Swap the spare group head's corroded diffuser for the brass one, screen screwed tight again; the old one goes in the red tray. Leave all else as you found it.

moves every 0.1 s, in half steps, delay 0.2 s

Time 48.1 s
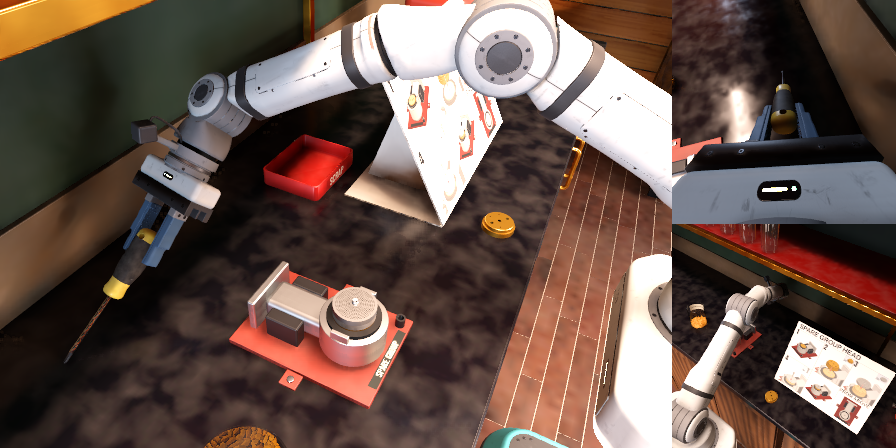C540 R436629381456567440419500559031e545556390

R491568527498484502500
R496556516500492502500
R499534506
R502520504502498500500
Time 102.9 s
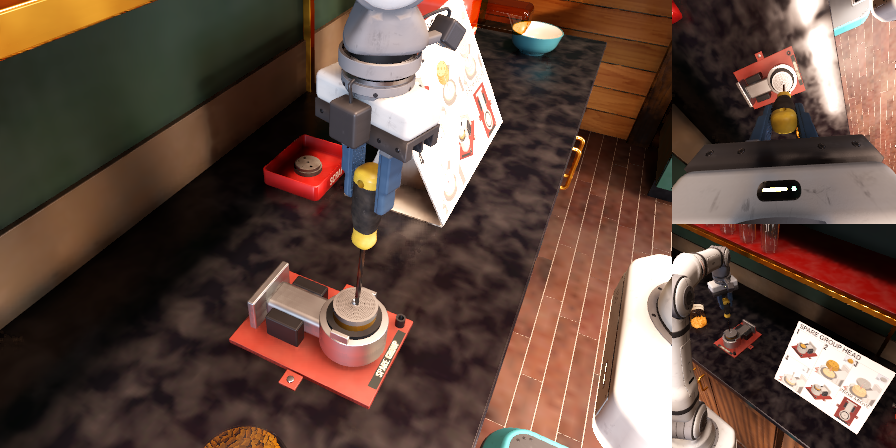C540 R511583358500600502578501438031e601502361

R502502500502390498500
R502510500502428498500
R502516500502472500500
R500512500
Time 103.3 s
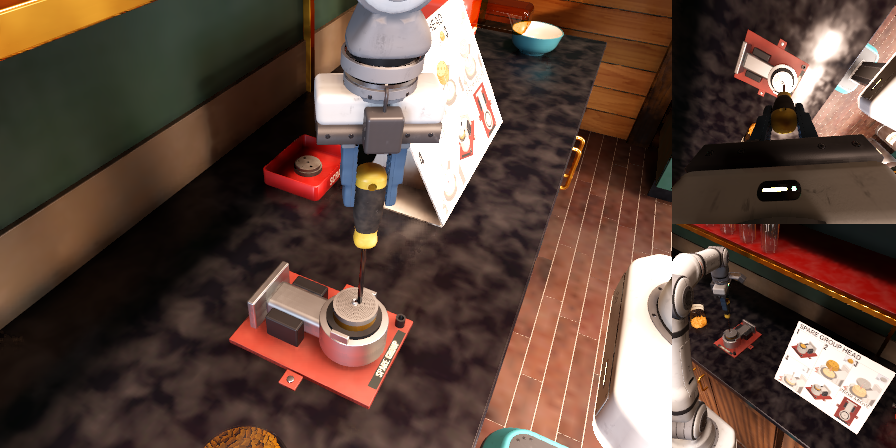C540 R511584358499600504597500523031e601501361

R500508502500500500500
hold
hold
R494500501
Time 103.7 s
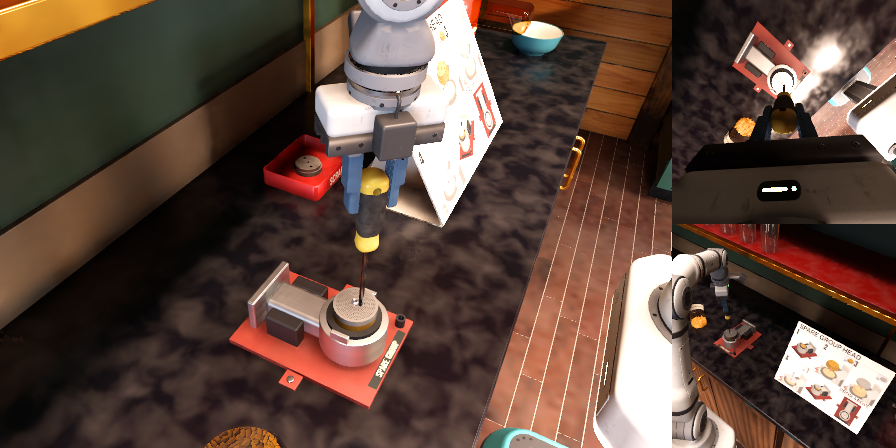C540 R511585358498600504596500528031e601501361

R490494501
hold
R496500502
R498506500
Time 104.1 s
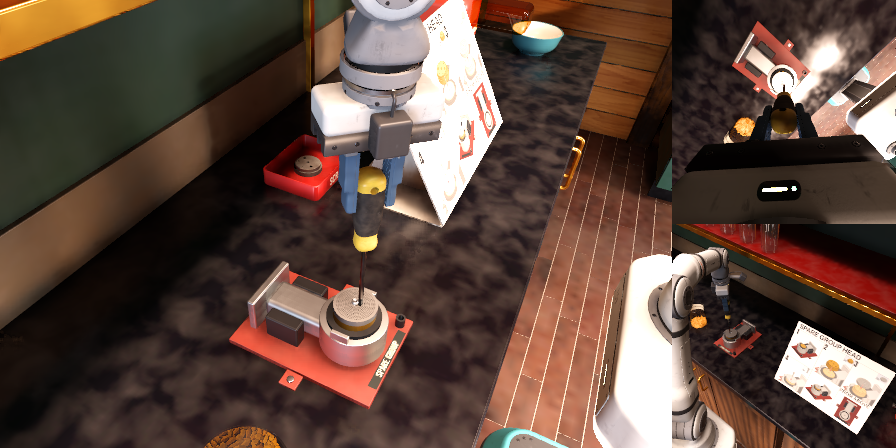C540 R510584358500600504596499528031e600502361

R498510500
hold
hold
hold
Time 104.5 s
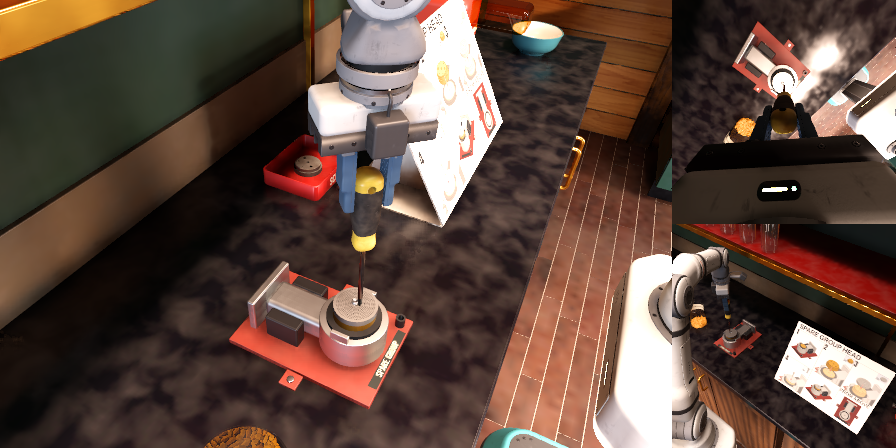C540 R510584358500600504596499528031e600502361

R498508500500548504500
R500506500498596504500
R498506500498618504500
R498506500496618504500
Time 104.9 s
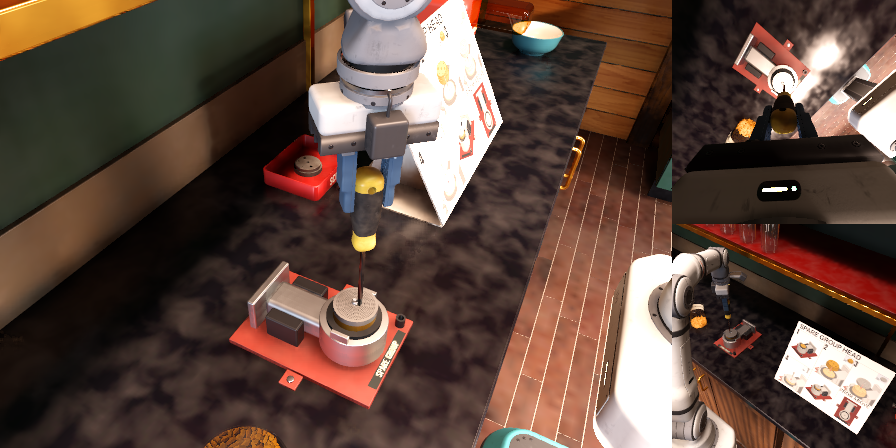C540 R510584358500600504599499517031e600502361

R498506500496620504500
R498506500496620504500
R498506500496620504500
R498506500496620504500
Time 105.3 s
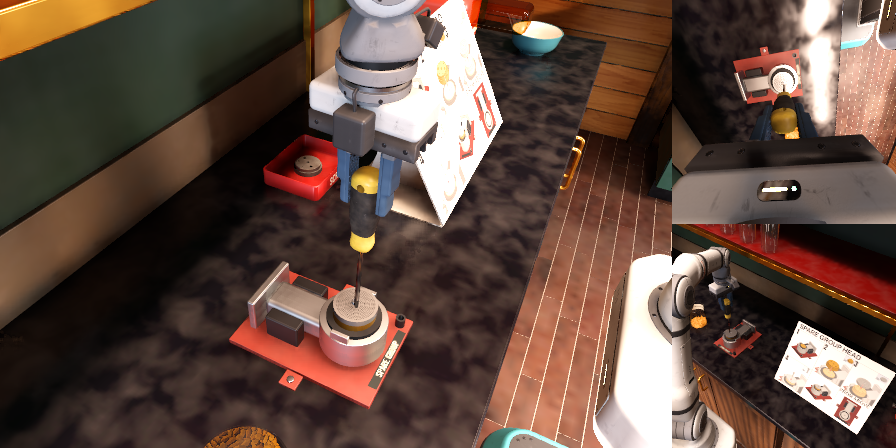C540 R510584358500600501571501429031e600502361

R498506500496620504500
R498506500496620504500
R498506500496620504500
R498506500496622504500
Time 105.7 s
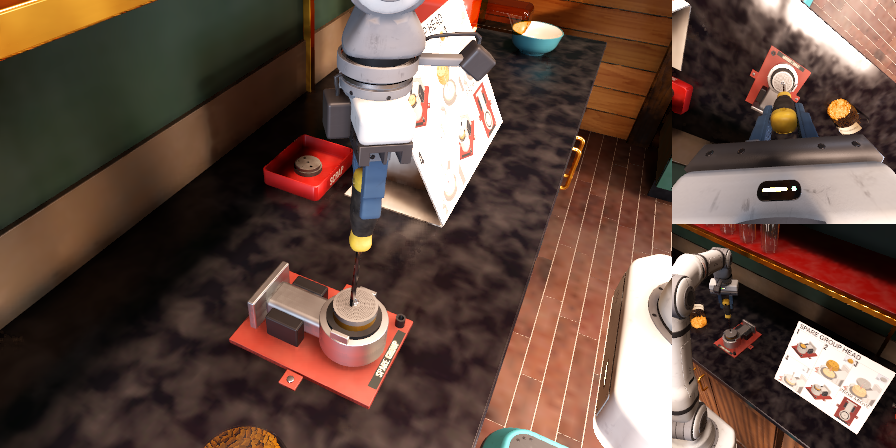C540 R510584358499600499494499400031e600502362

R498506500496622504500
R498506500496620504500
R500506500496620504500
R500506500496620504500
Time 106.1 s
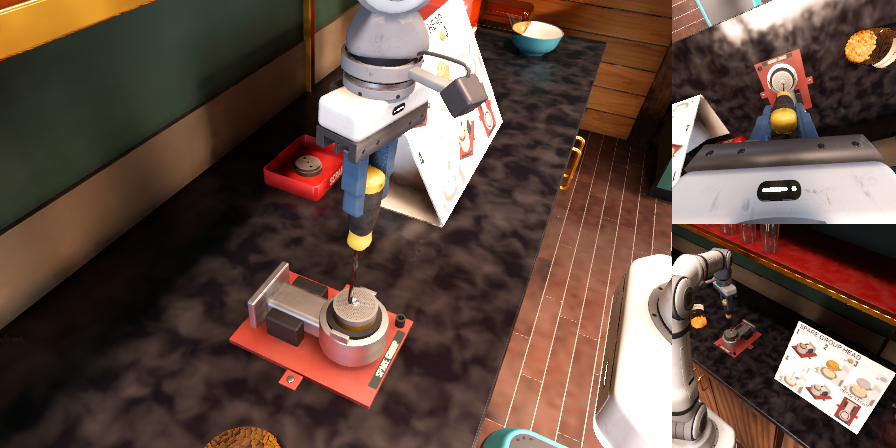C540 R510585358497600499427497432031e601501362

R500506500496620504500
R500506500496620504500
R498506500496620504500
R498506498496620504500
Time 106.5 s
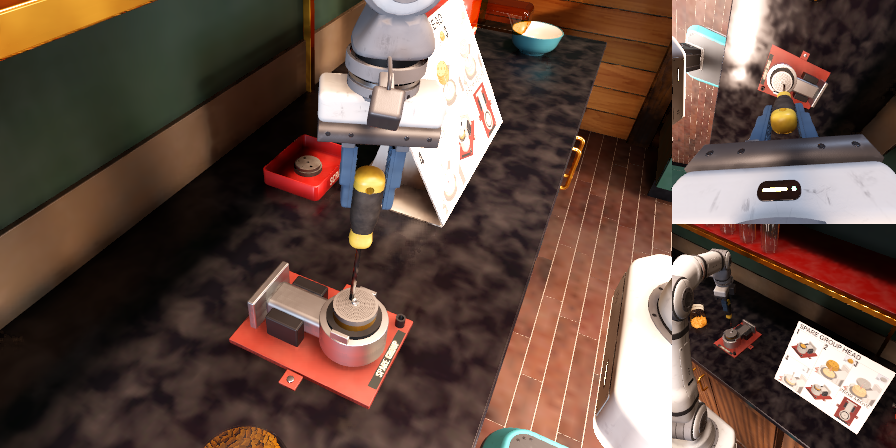C540 R510585359495600501402495521031e603501362

R500506498496620504500
R500504498496612504500
R500496498498574504500
R500488498498522502500
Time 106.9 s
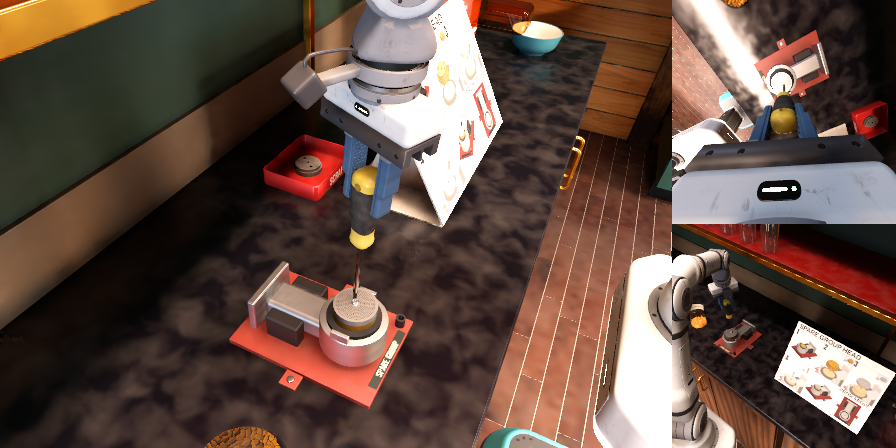C540 R510585359495600503443494582031e603501361

R500488500500458500500
R500494500502410498500
R498498500502386498500
R500498500502382498500
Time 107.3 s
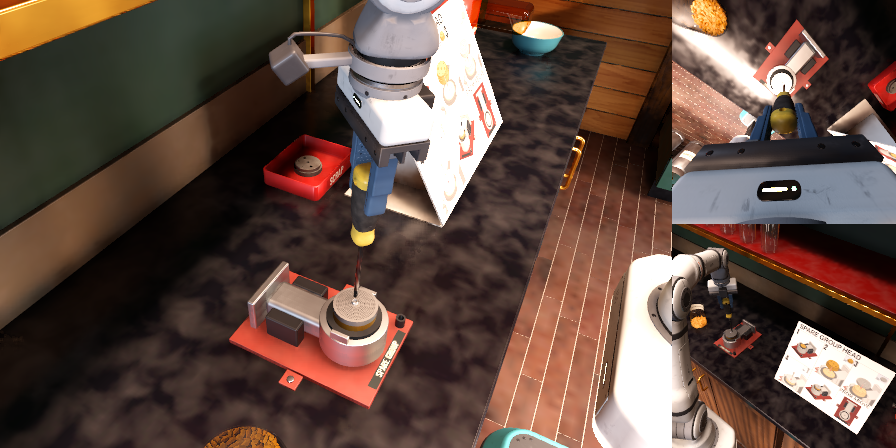C540 R510583359494600503459495591031e604501361

R500498500504382498500
R500500500504382498500
R498500498504382496500
R500500500504382496500
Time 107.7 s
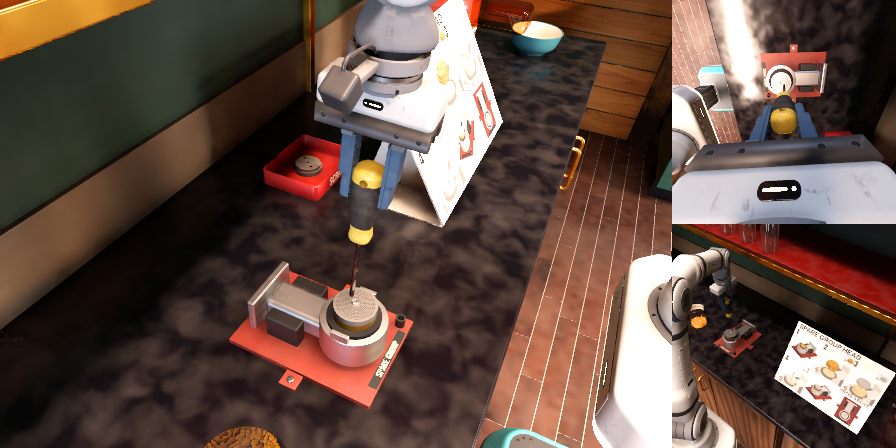C540 R510583359493600500405494531031e604501362

R500500500504380498500
R500500500504380498500
R500498500504382498500
R500500498504382496500
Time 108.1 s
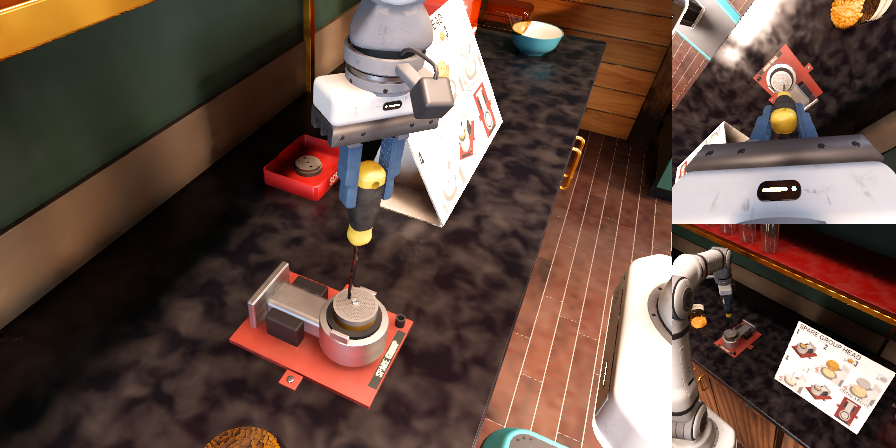C540 R510583358496600499414496449031e603501362

R500500498504382496500
R500500500504382498500
R500498500504382498500
R502498498504380498500
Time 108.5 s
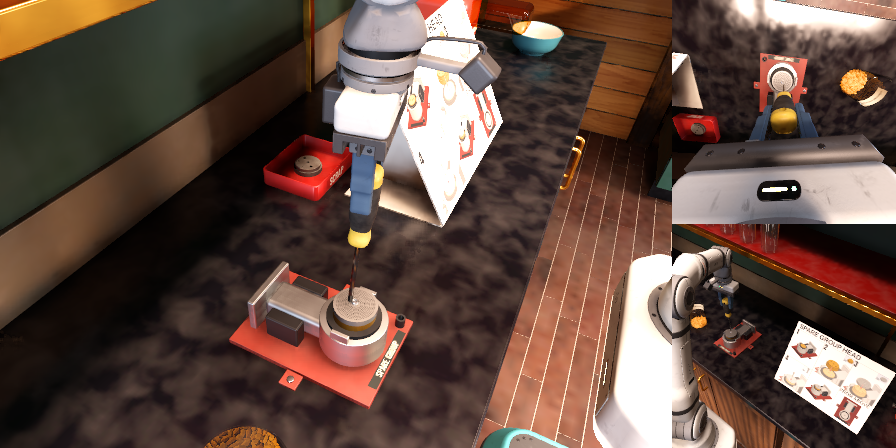C540 R510583358499600499482499402031e601502362

R502498498504380496500
R502500500504382496500
R500500500504382498500
R500500500502382498500
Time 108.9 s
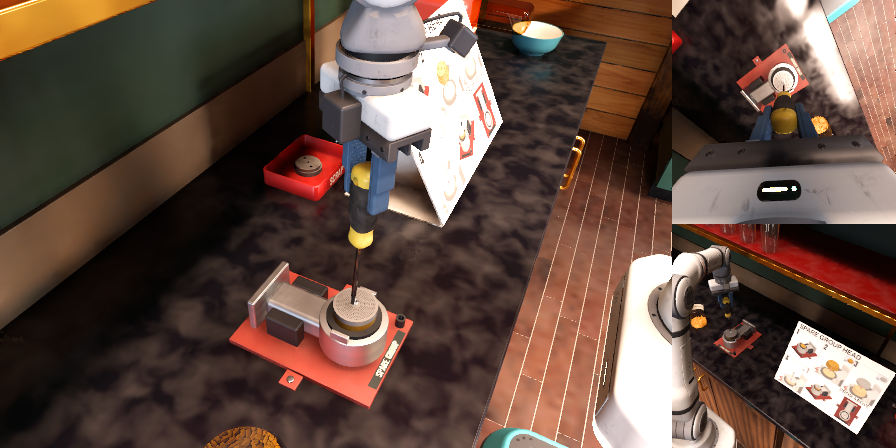C540 R510583358500600502571501430031e600502361

R502500500504382498500
R502502500504390498500
R502510500502428498500
R500516500
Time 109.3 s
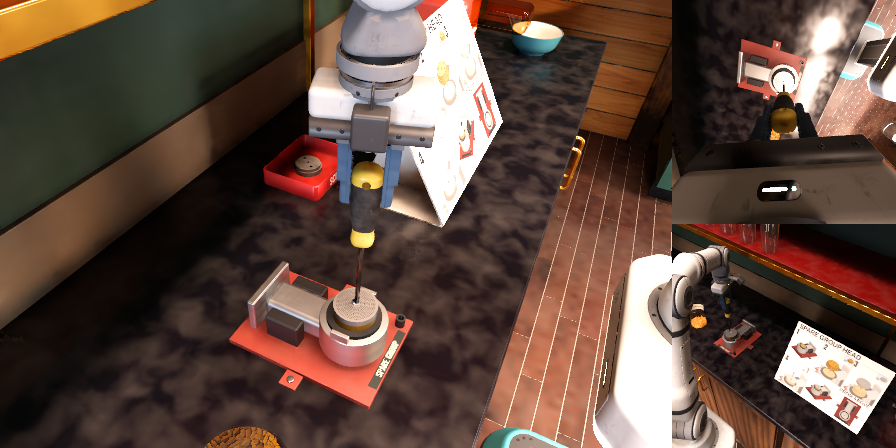C540 R510583358499600504600501496031e601502361

R500518502
R500518502500500498500
hold
hold
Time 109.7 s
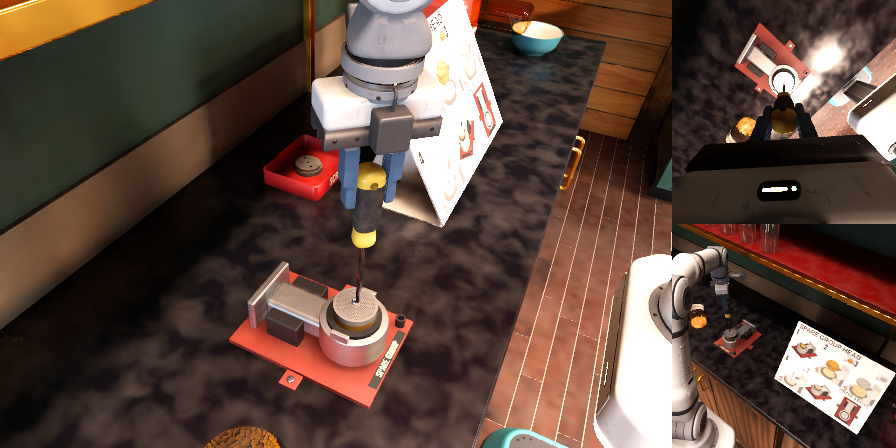C540 R510583358498600504596501528031e601501361

R498510504
R495504506
R495506506
R497510506
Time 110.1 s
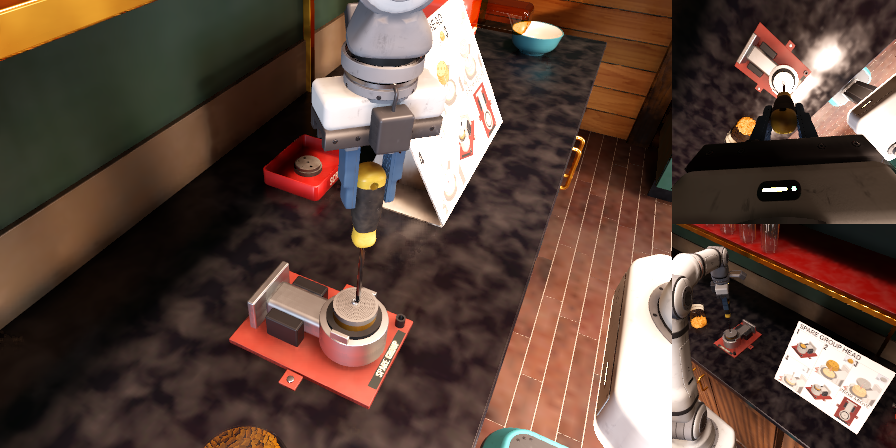C540 R510583358499600504596500529031e601502361

R500514504
R500518502
hold
hold
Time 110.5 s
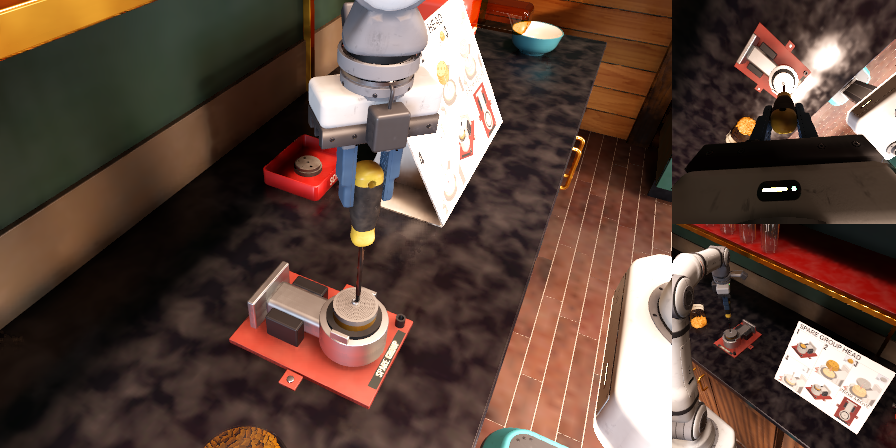C540 R510583359499600504596500529031e600502361

hold
R498512504
R496504504
R496506504
R498510504
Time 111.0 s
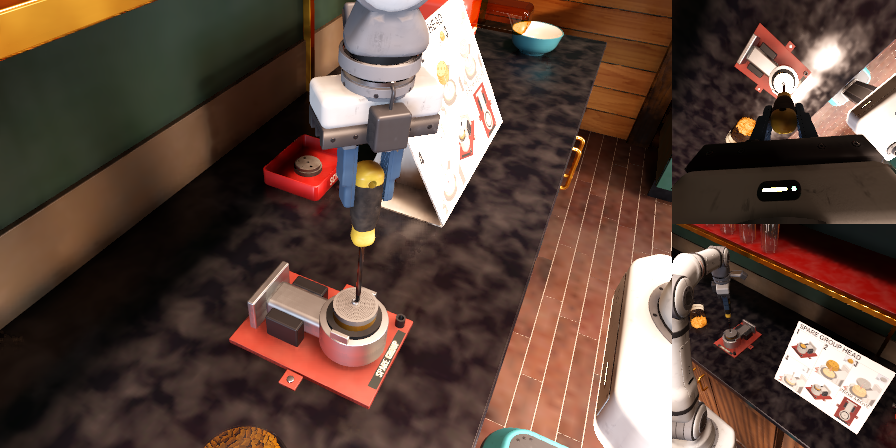C540 R510583359499600504596500529031e600502361

R502512502
R500516502
R500518502
hold
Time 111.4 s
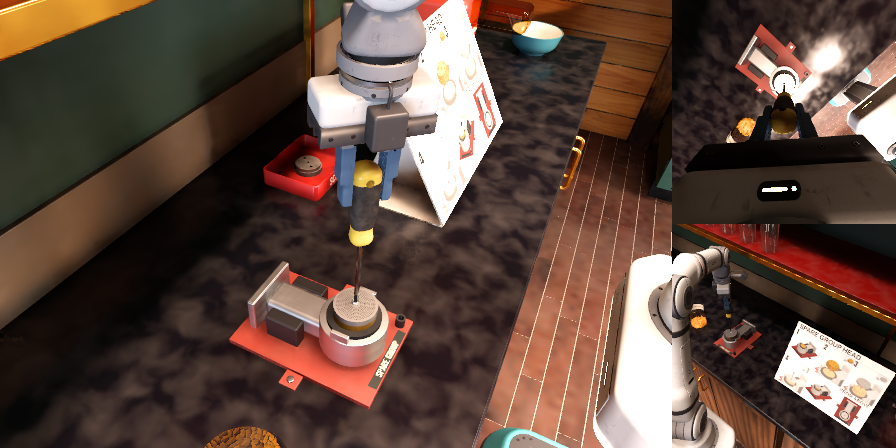C540 R510583359498600504596501529031e600502361

hold
R500512500
R500512500500510498500
R500512498498548500500
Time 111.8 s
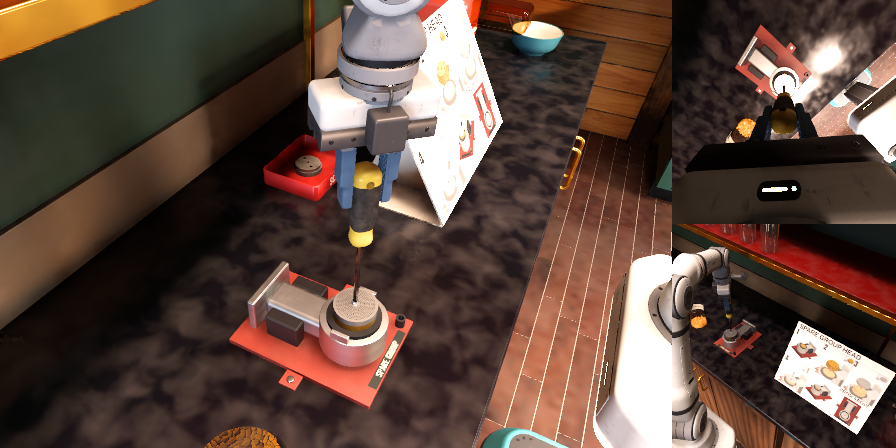C540 R510584359498600504596501529031e600502361

R500512498496592500500
R498512498496616502500
R498512498494620501500
R498512498494620503500
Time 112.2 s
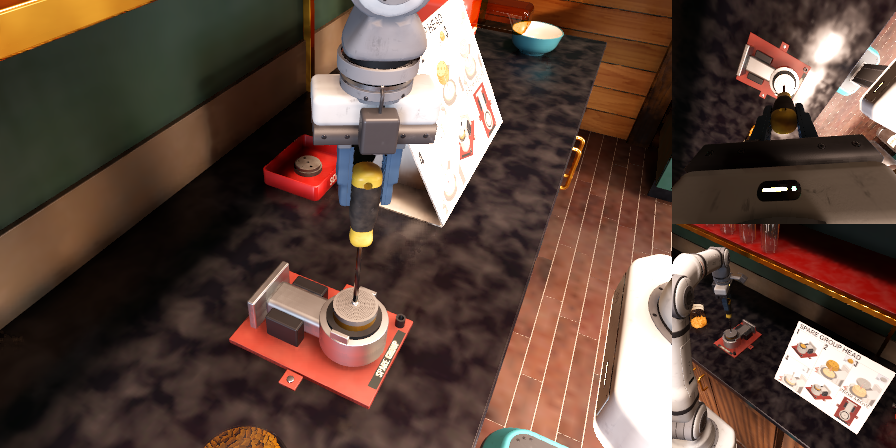C540 R510584359499600504600501497031e600502361

R496512500494622503500
R496512500496622504500
R496512500496622504500
R498512500496622504500
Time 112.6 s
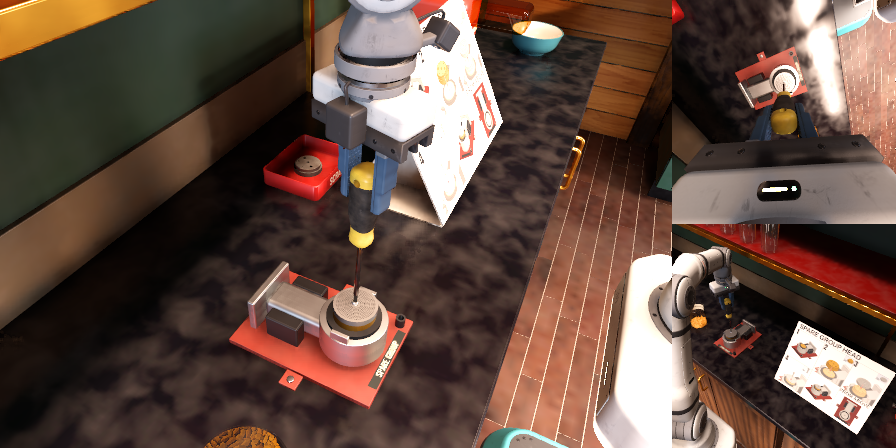C540 R510584359500600501563501423031e599502361

R498512500496620504500
R498510500496620504500
R496510500494622503500
R496510502494622503500
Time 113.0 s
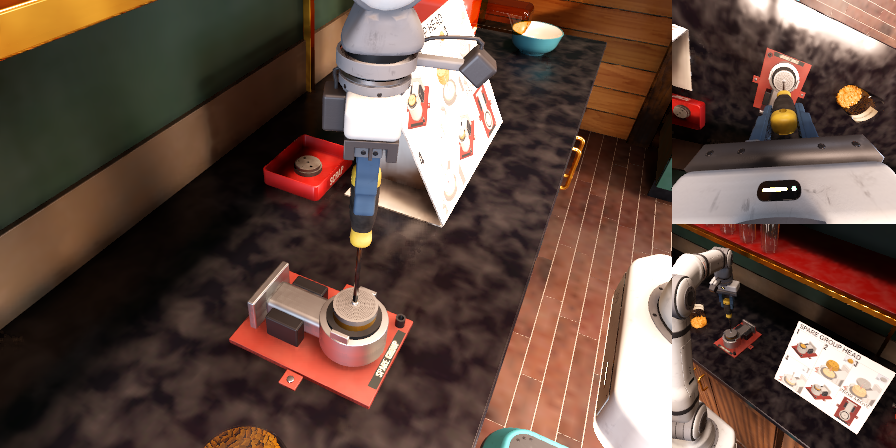C540 R510584359499600500483499401031e600502362

R498510500494622503500
R498510498495622506500
R498510498495622506500
R496510500495620506500
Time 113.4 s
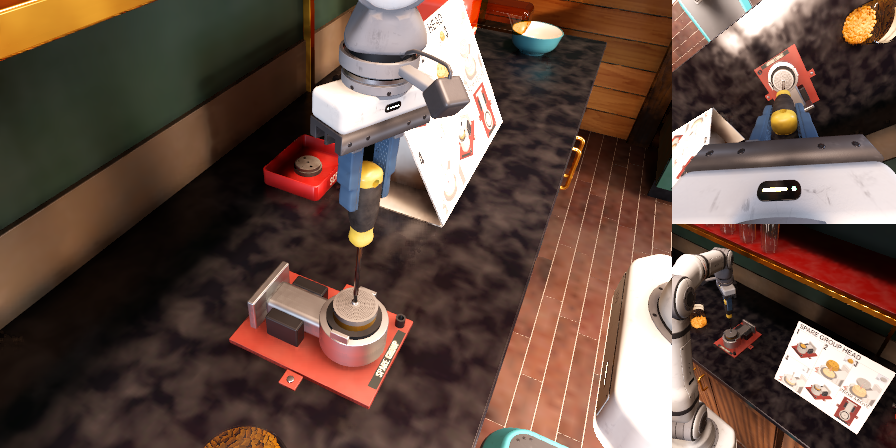C540 R510584360497600499414497448031e601502362

R494510499495620508500
R494510499495622508500
R496510500497622508500
R496510502497622506500
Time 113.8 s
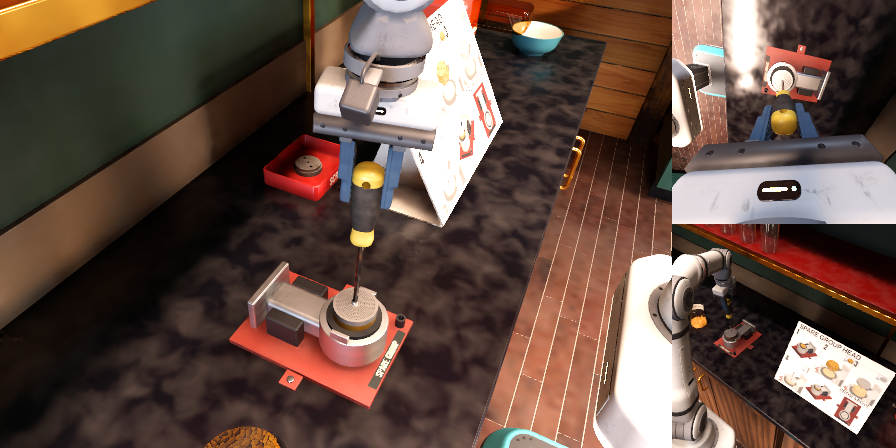C540 R510584359496600501405496531032e602501362

R496508502497614506500
R496500502499574506500
R496492502502522504500
R496490502504460502500
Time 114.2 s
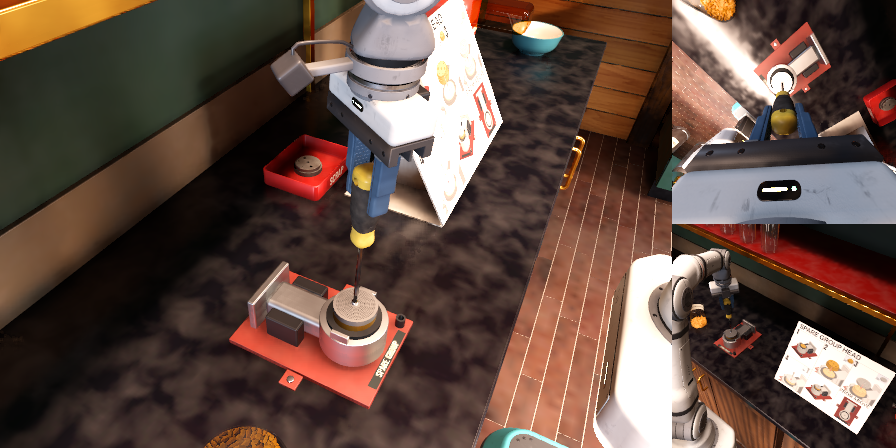C540 R510584359495600502460496591032e602501362

R498492504506412501500
R500498500506386499500
R500500500504382498500
R500500500502382498500
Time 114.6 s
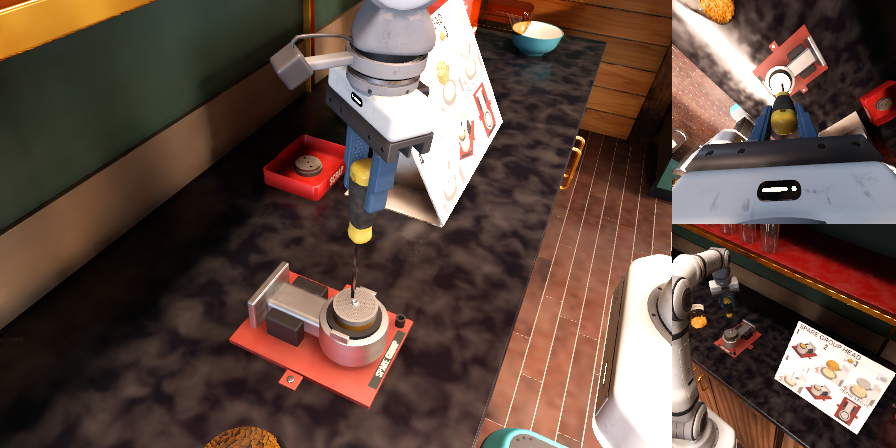C540 R510583360494600503434494575032e603501362

R500500500502382496500
R498500500504382496500
R498500500504382498500
R500498500504382498500
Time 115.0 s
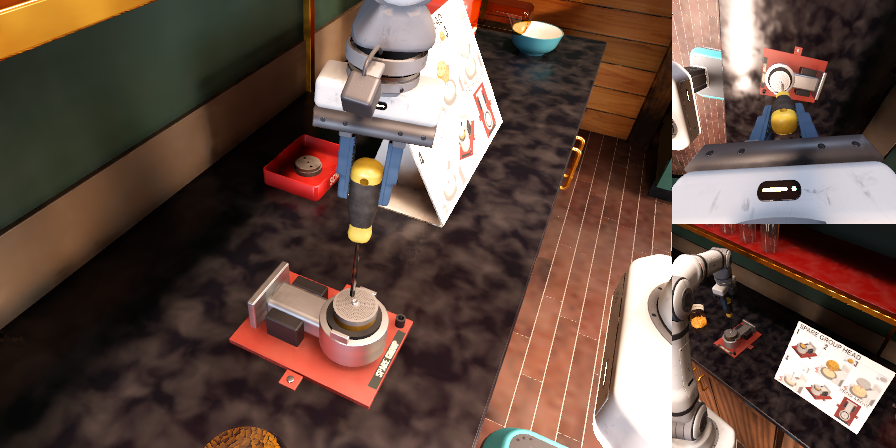C540 R510583359494600500401494510032e603501362

R500498500504380496500
R500500498504380496500
R500502498502382496500
R500500498502382498500
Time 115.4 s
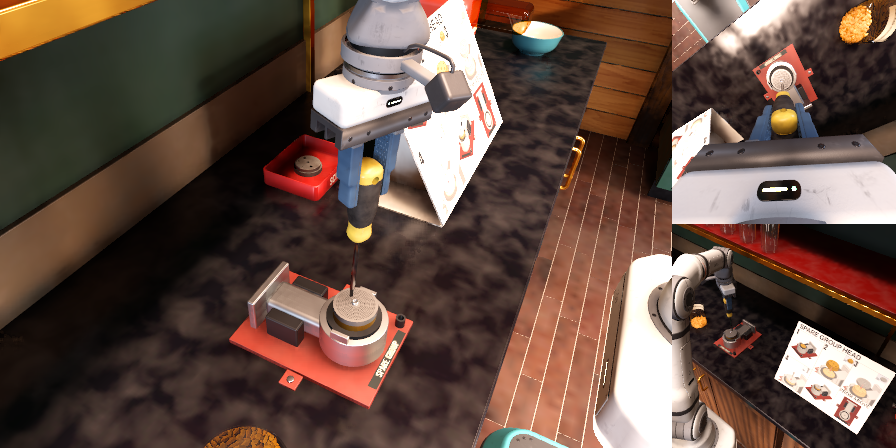C540 R509583359496600499427496432032e602501362

R500498500504382498500
R500498500504382498500
R502500500504382498500
R502500500504380498500
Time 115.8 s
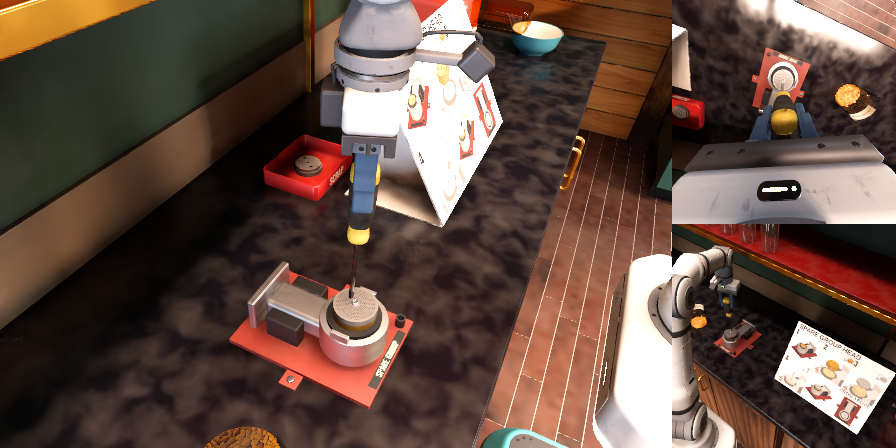C540 R509583359499600499514500401032e600502362

R502500498504380498500
R500500498504382498500
R502500500504382498500
R502500500504382498500
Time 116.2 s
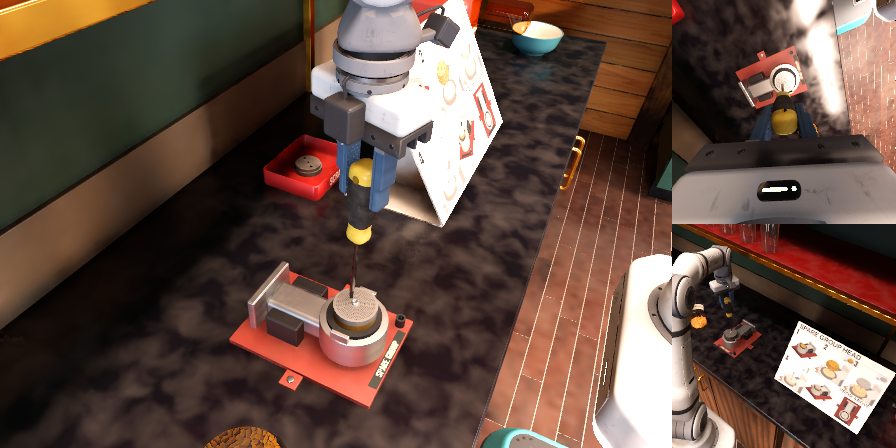C540 R510583359500600502578501438032e600502361

R502502500504390498500
R500508500502428498500
R500514500
R500516500
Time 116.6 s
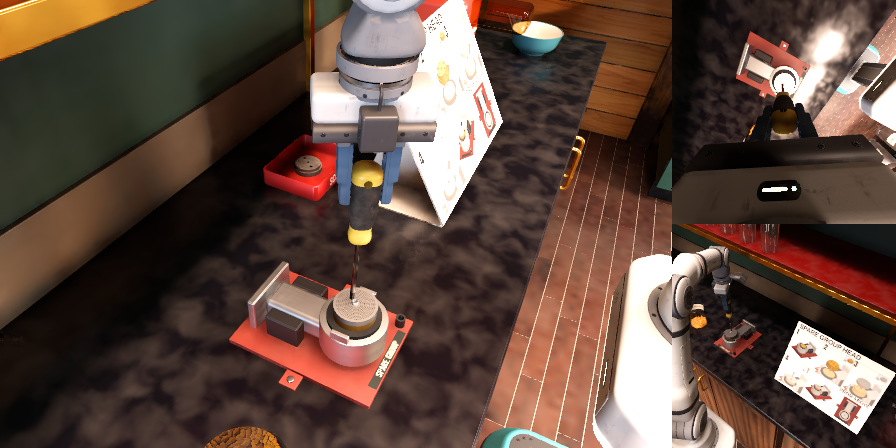C540 R510584359499600504599501516032e600502361

hold
R500516502500500498500
hold
hold
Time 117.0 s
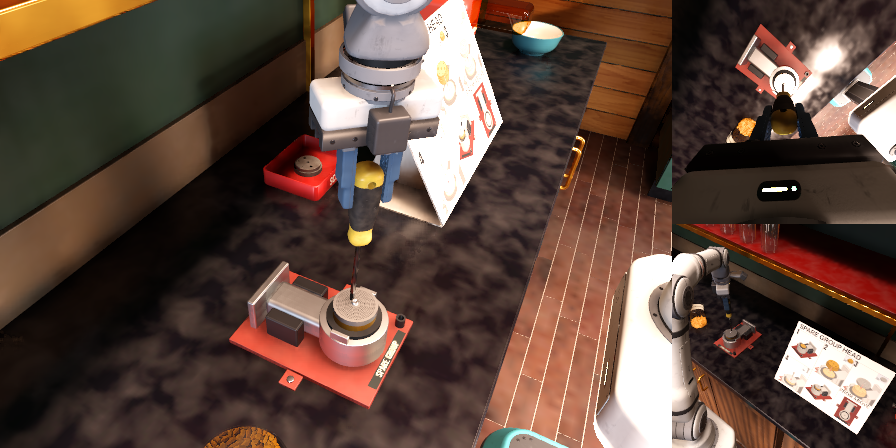C540 R510584359498600504596501528031e601502361

R504508500
R506502499
R508502499
R506506501
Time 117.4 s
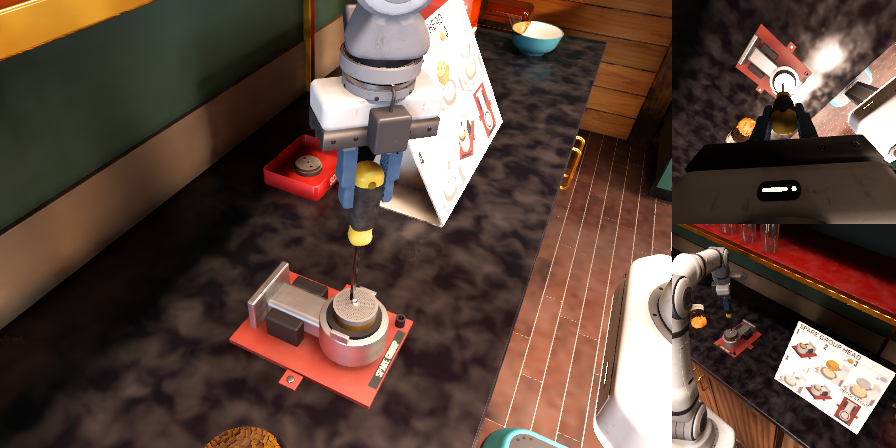C540 R510584359497600504596501529031e602501361

R500508500
R500510502
R500510500
hold
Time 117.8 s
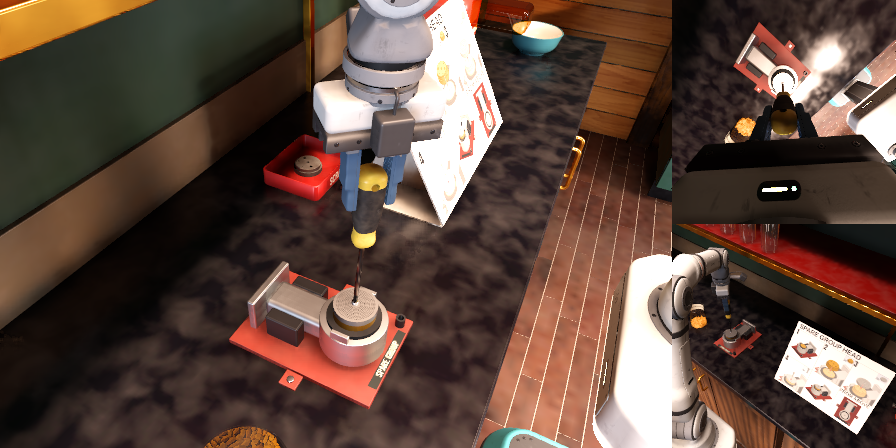C540 R511584359498600504596501529031e601501361

hold
hold
R498508502498548500500
R496508504496596500500
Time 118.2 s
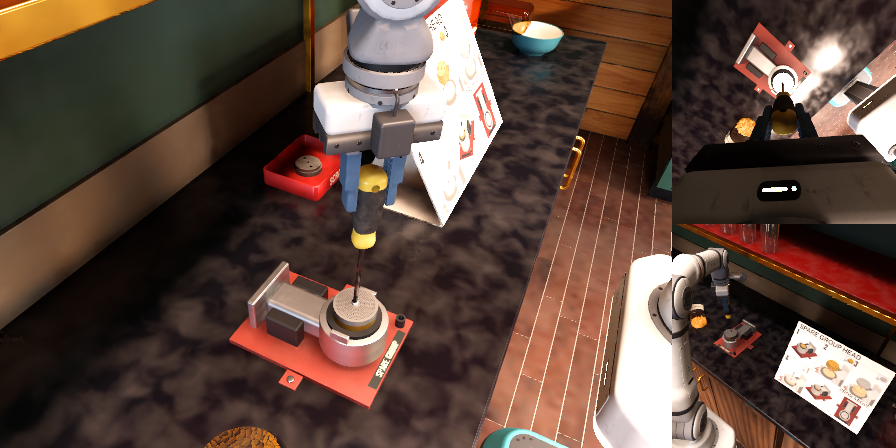C540 R511584358498600504596501528031e601501361

R496506504496618500500
R496506502498620502500
R498506502498620502500
R498506502498622504500
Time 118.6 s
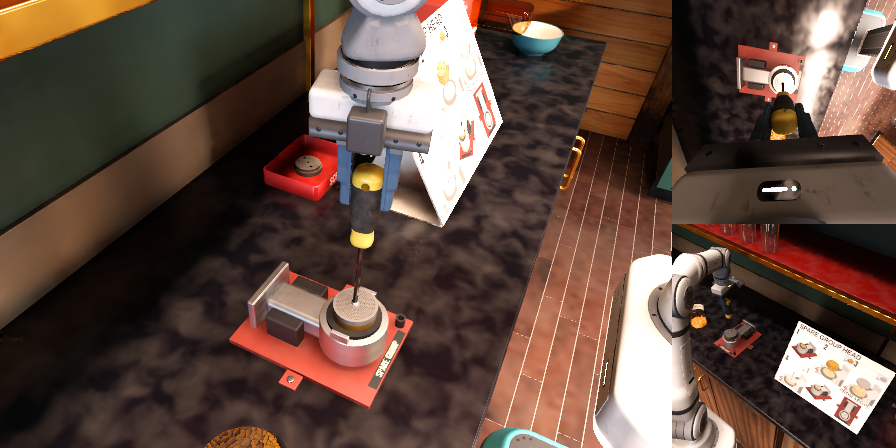C540 R510584359500600502594501466031e600502361

R498506502496622504500
R498506500498620504500
R498506500498620504500
R498506500496620504500
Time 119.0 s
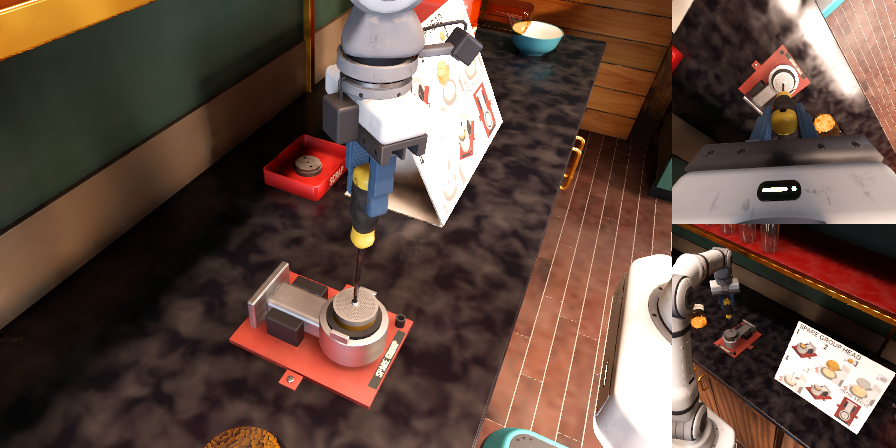C540 R510584359500600500525500403031e600502362

R498506502496622504500
R498506502496622504500
R498506502498620504500
R498506500498620504500
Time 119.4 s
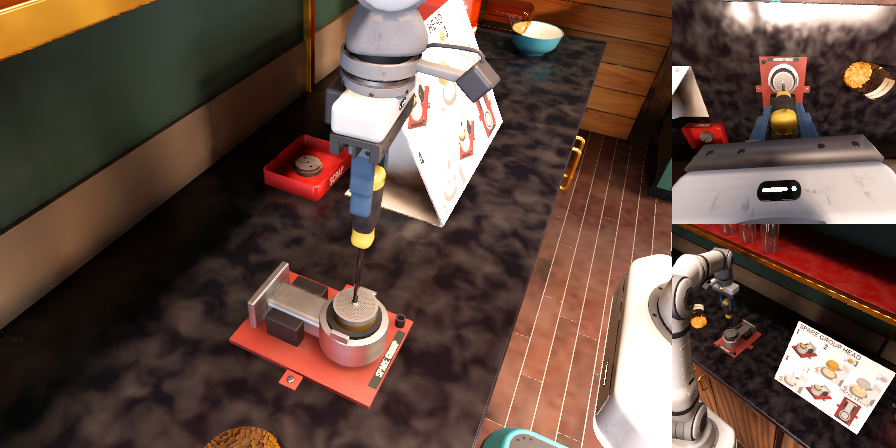C540 R510584359498600498452498412031e601502362

R498506500498620504500
R498506502498620504500
R498506502496622504500
R498506502497622506500
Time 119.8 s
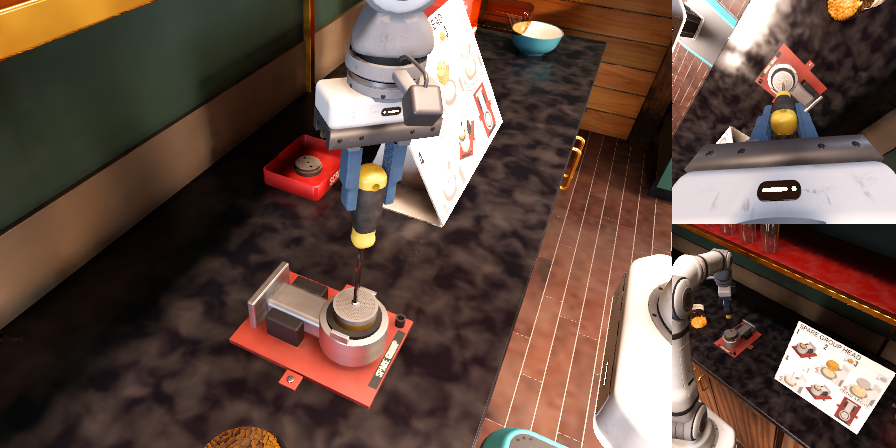C540 R511584359496600499403496478031e602501362

R498506500497620506500
R496506500498620504500
R496506500498620504500
R496504502498614504500
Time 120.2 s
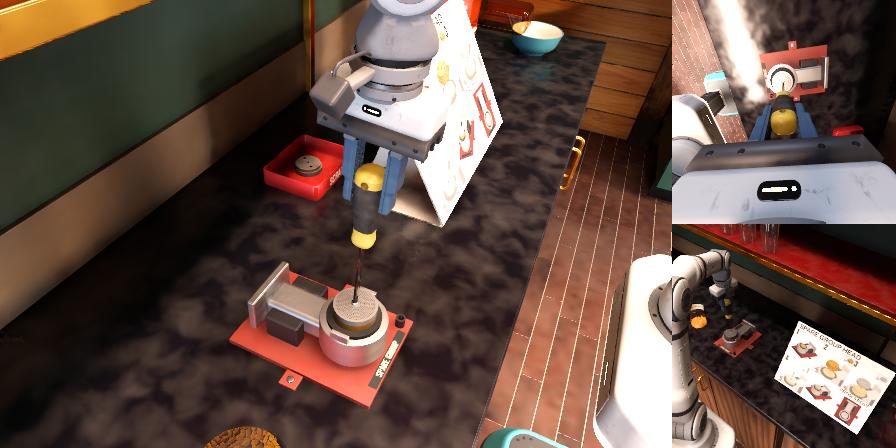C540 R511585359495600501426495568031e603501362

R498496502499574506500
R496488502502522504500
R496486502504458502500
R500492500504410500500
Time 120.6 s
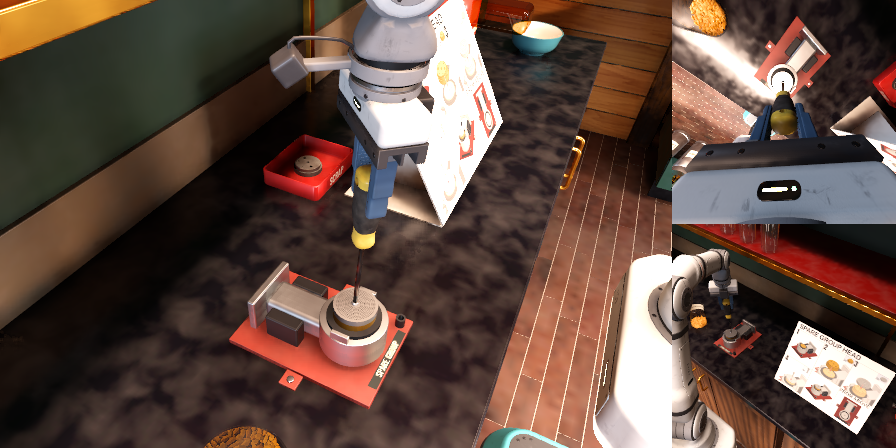C540 R511584359495600502470497595031e603501361

R500498500504388498500
R500500500504384498500
R500500500502382498500
R500498500502380496500
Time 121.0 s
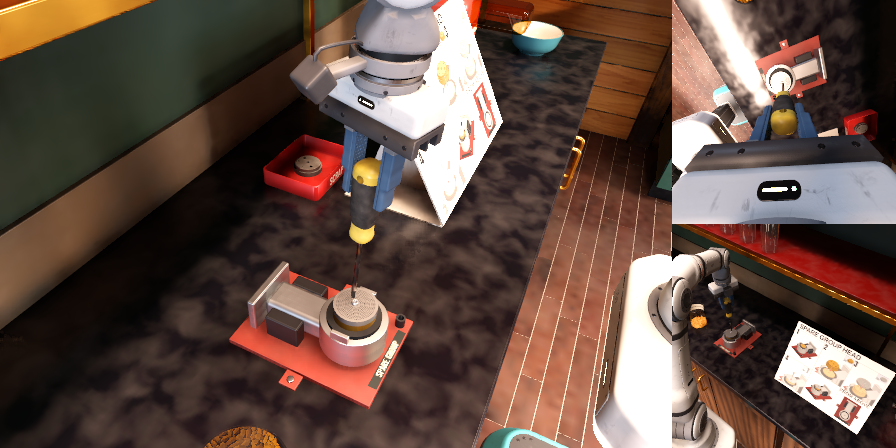C540 R510583359493600502414494551031e604501362

R500498502504380496500
R500500500504382498500
R500500500504382498500
R500500500504382498500
